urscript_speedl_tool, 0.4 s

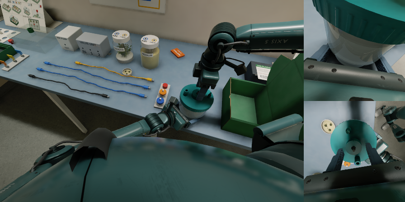R 182 404 348, 0 100 0, -18 0 -98, 57. L 169 542 342, 78 38 49, 54 -1 -84, 97. Base. Head -18 54. Camera 1413, 0 80 59, 100 0 0

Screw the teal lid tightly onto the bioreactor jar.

speedl(in_tool([-0.003, 0.003, -0.012, 0.00, 0.00, -0.76]), a=5) # right
rq_move(123) # right
speedl(in_tool([0.000, 0.000, 0.000, 0.00, 0.00, 0.00]), a=5) # left
rq_move(53) # left
set_base([0.000, 0.000, 0.000])
set_head([0.00, 0.00])
